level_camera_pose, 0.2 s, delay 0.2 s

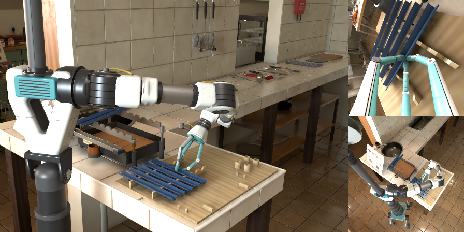R 36 708 1477, -48 71 -52, 48 71 52, 3, tips 0 -11 200, 5 3 200, -5 3 200. Base. Camera 743, 1 31 95, 100 -2 0
R509677619452571448548571552003t500500500i500500500m500500500 B500500500

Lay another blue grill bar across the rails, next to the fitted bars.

R509672619452571448548571552010t500514495i482490491m519489491
